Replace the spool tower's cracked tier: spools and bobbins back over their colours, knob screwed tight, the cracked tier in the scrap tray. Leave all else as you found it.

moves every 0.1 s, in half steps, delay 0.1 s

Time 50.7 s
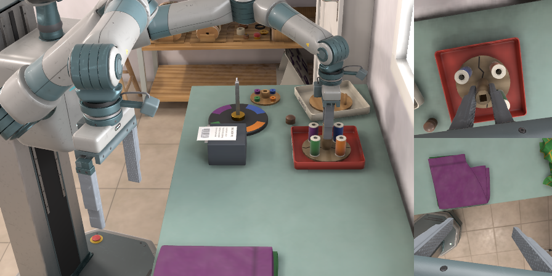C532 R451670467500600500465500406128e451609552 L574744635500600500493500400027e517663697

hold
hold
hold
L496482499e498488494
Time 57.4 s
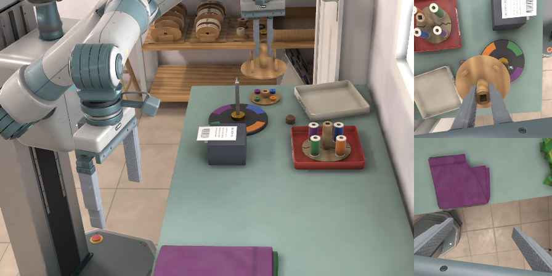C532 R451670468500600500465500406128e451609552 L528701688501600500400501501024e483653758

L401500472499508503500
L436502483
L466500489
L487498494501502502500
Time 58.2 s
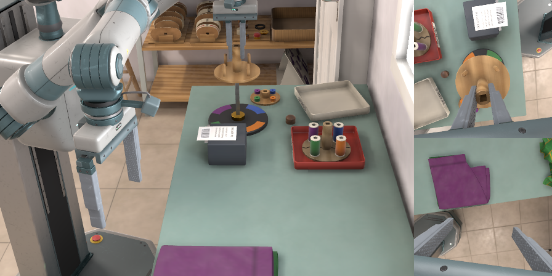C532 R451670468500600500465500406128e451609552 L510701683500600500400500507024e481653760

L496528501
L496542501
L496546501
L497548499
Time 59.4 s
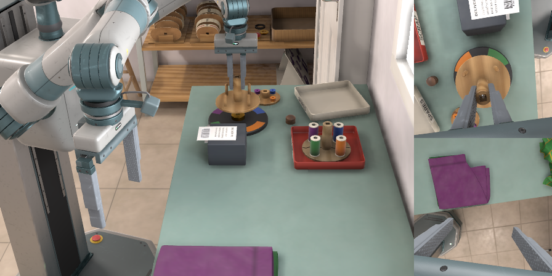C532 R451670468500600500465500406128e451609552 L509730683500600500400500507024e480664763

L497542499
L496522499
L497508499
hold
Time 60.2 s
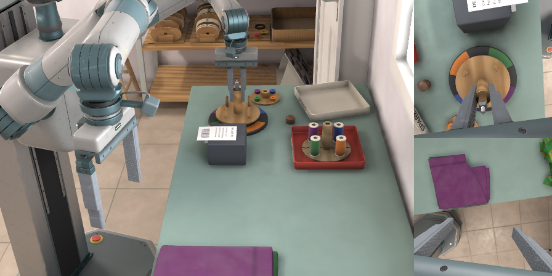C532 R451670468500600500465500406128e451609552 L509739683500600500400500507024e481666763

hold
hold
L498492501
L498472501
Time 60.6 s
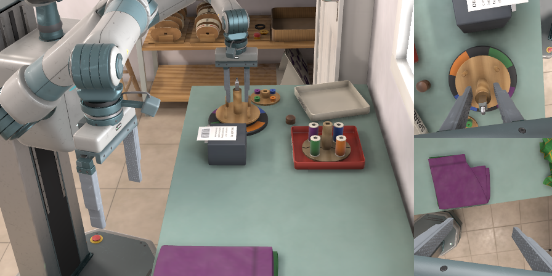C532 R451670468500600500465500406128e451610552 L509739683500600500400500507046e481667763

L497446499
L497414499
L499392498
L504386494e505458490
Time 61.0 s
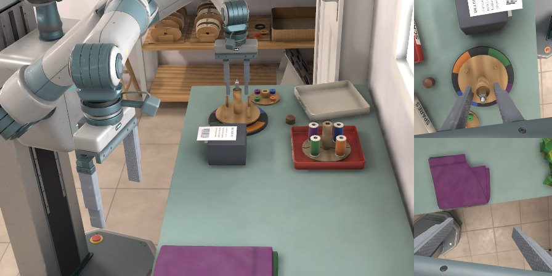C532 R451670468500600500465500406128e451609552 L509730683500600500400500507046e480665763

L513394489500502500500e512454481
L537424478500504500500e526456467
L561456463500506500500
L590486448500508500500
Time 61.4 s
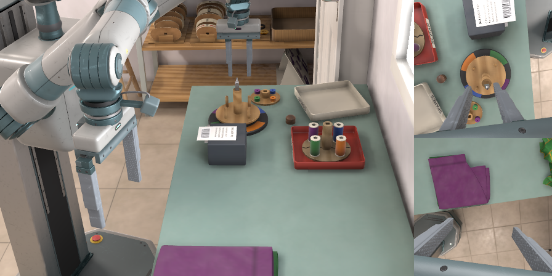C532 R451670468500600500465500406128e451609552 L513715681500600500400500508046e481658761

L607504438500508500500
L619518434501510497500e572482412
L620526433501510497500e571488408
L620532433501512497500e568492405
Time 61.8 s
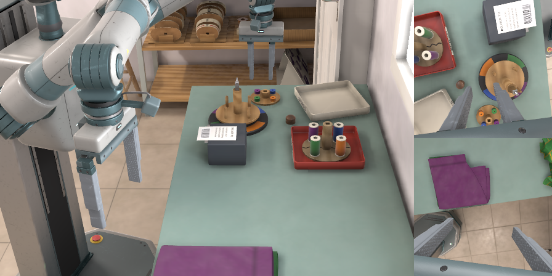C532 R451670468500600500465500406128e451609552 L530716672499600500401499513046e491654750

L620534431499510498500
L622536432499510496500
L622536432499510496500
L622536432499512496500
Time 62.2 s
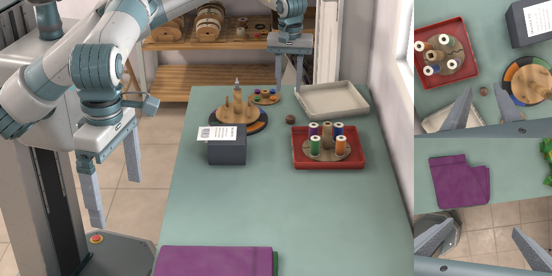C532 R451670468500600500465500406128e451609552 L550721661499600500402499519046e502654734

L622536430499512498500
L622536430499512498500e552522368
L619534434501510496500
L603530444501508496500
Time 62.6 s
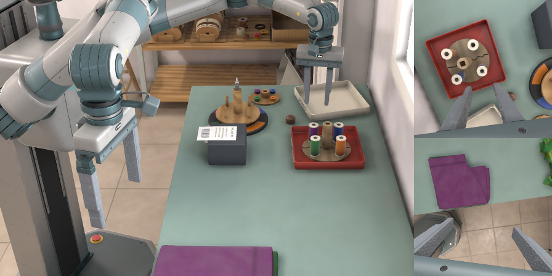C532 R451670468500600500465500406128e451609552 L570727650498600500403498525046e512657715

L580524456501506496500
L549514472
hold
hold
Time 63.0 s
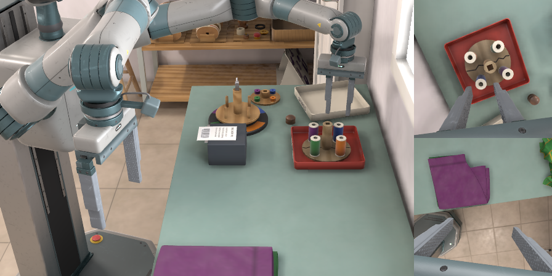C532 R451670467500600500465500406128e451609552 L582731643499600500404499528046e517661698

hold
hold
hold
L500524500
L499550503500502500500
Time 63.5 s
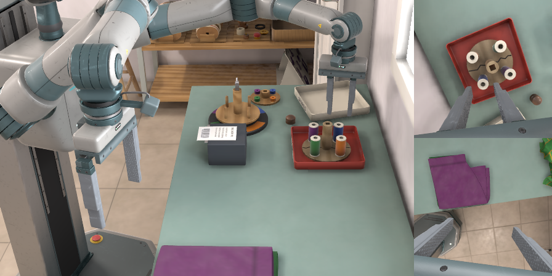C532 R451670468500600500465500406128e451609552 L583731643500600500404500528046e517661697

L499576503
L499582503
L498570501
L498552501
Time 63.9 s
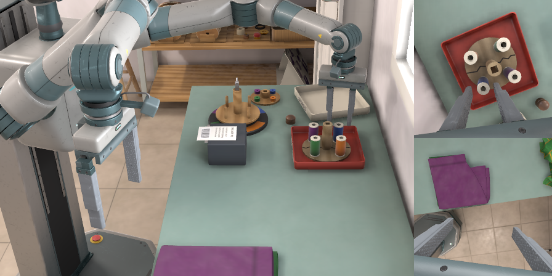C532 R451670467500600500465500406128e451609552 L584741643500600500404500529046e518666697

L496528499
hold
hold
L498500501500500500460
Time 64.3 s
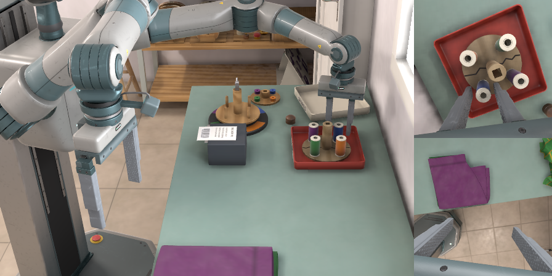C532 R451670467500600500465500406128e451609552 L584748643500600500404500529046e518670697

L498498501500500500460
L498498501500500500465
hold
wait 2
L497480499
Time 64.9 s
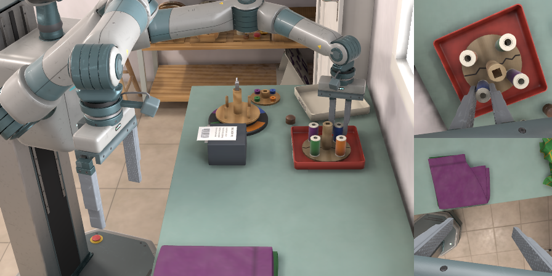C532 R451670467500600500465500406128e451609552 L584748643500600500404500529027e518670697

L497458499
L497422499
L498396501
L496382501
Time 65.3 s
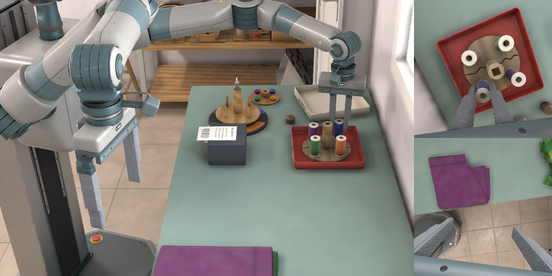C532 R451670468500600500465500406128e451609552 L584743643500600500404500529027e518667697

L491384505
L475400518e487446517
L455420533
L430440553
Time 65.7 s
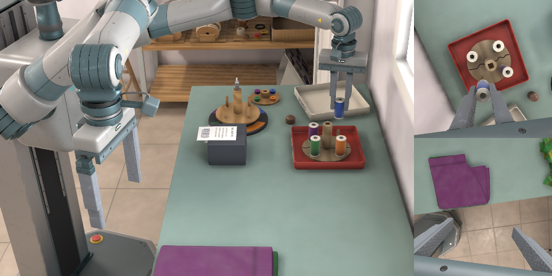C532 R451670467500600500465500406128e451609552 L583727643500600500404500529027e516658698

L407456568
L394466579
L388470583
L386470584
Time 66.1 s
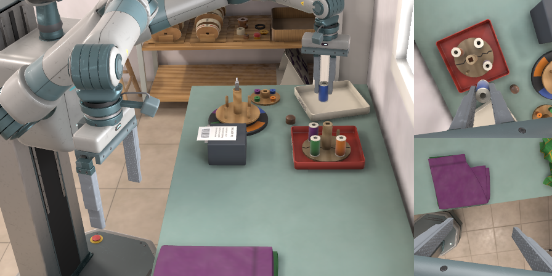C532 R451670468500600500465500406128e451609552 L570717653501600500404501529027e511653715

L384470585e440492615
L384470585
L384470585
L384470585
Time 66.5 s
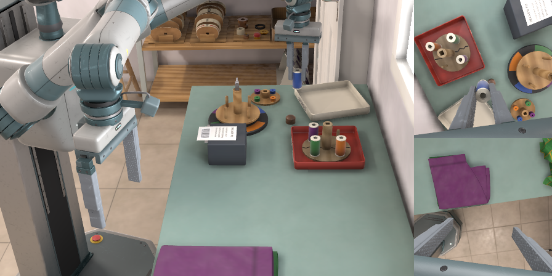C532 R451670468500600500465500406128e451609552 L552712667501600500404501529027e501651735

L386472584
L386474584
L387480581e425524587
L401488572
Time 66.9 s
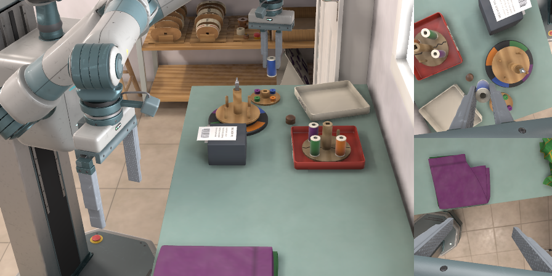C532 R451670468500600500465500406128e451609552 L534708681501600500404501529027e489654752

L420498556
L449502535
hold
hold
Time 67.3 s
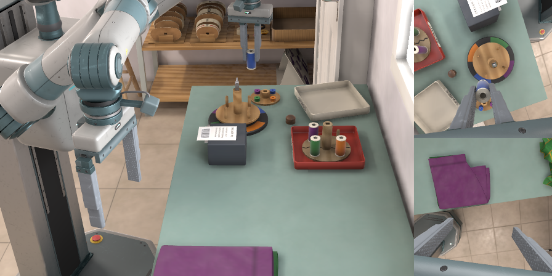C532 R451670468500600500465500406128e451609552 L520707691501600500404501529027e479658763

hold
hold
hold
L497520499
L497548499499502498500
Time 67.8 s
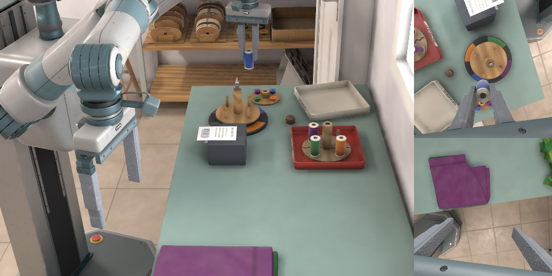C532 R451670468500600500465500406128e451609552 L519707692500600500404500529027e478659764

L496578499
L496596499
L496600499
L497594499e498522505
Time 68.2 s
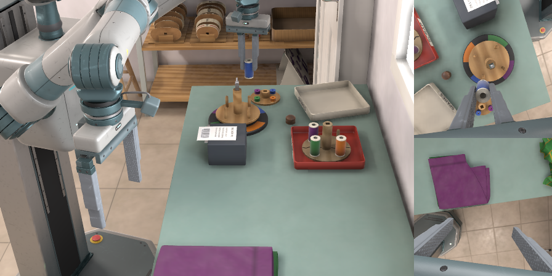C532 R451670468500600500465500406128e451609552 L519718692500600500405500530027e478663765

L497580499e502518499
L497566499
L497562499
L497560499
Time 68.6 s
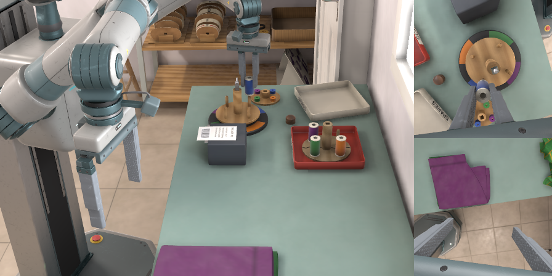C532 R451670468500600500465500406128e451609552 L519732692500600500405500530027e477666766

L497554499
L497540499
L497522499
hold
